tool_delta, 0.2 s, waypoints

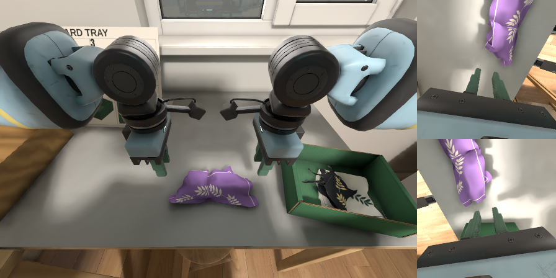R 119 294 209, 1 100 0, -1 0 100, 27. L -103 295 207, 0 100 -3, 1 -3 -100, 27. Base. Head 0 46. Camera 1148, 0 72 70, 100 0 0

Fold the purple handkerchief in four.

R506516500500500500500 L505484500501500500500 B500500500
